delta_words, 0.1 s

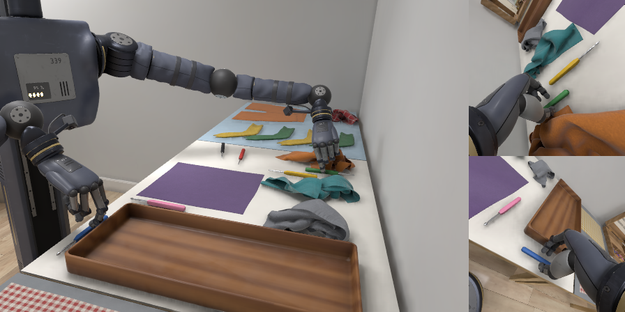R -285 366 614, 1 100 0, 96 -1 -28, 22, tips 15 28 124, 24 65 125, 7 65 126, -10 40 66, -22 39 59. L 282 378 972, 24 97 -5, 23 0 97, 11, tips 15 -29 125, 15 -65 126, 6 -43 74, -10 -40 66, -22 -39 60. Base. Camera 401, 1 34 94, 100 -4 0

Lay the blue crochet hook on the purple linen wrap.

R down 11 tipaway 0 open 1t500499500i500500500m500500499r500500501l500499501 L right 1 down 4t500500500i500500500m500499500r500500500l500500500 B500500500
